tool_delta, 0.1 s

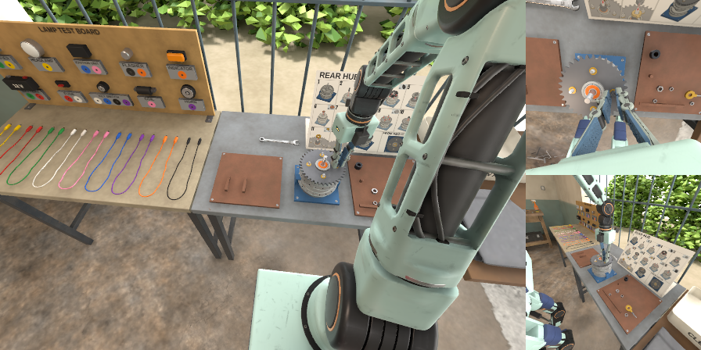R 244 571 454, 0 100 0, 97 0 23, 12. Base. Camera 710, 0 82 57, 100 0 0

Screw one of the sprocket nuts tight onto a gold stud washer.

R501499501500500559497 B500500500
